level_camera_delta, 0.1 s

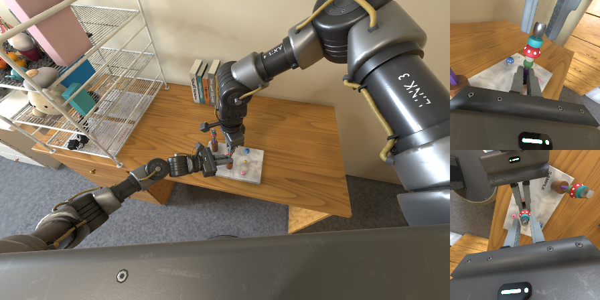R 20 555 371, 0 100 0, -38 0 93, 21. L 17 639 370, 92 25 30, 32 0 -95, 9. Camera 1469, 0 84 54, 100 0 0

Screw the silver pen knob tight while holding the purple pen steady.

R500500500500440500500 L500500500500500500491
